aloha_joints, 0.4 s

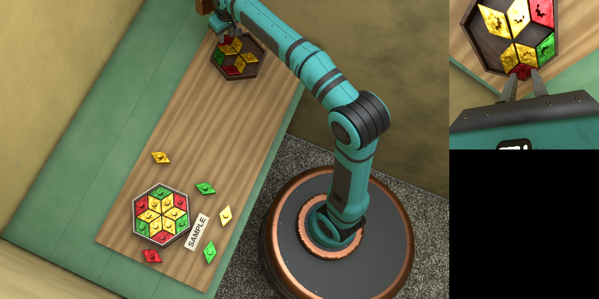R joints 26 10 92 0 77 -1, 688 -311 73, 0 0 -100, 42 91 0, 30. Camera 300 489 1403, 14 -31 -94, -89 -46 2
[0.460, 0.182, 1.610, 0.002, 1.348, -0.022, 0.27]

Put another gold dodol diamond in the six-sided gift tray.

[0.327, 0.111, 1.663, -0.003, 1.369, 0.348, 0.27]
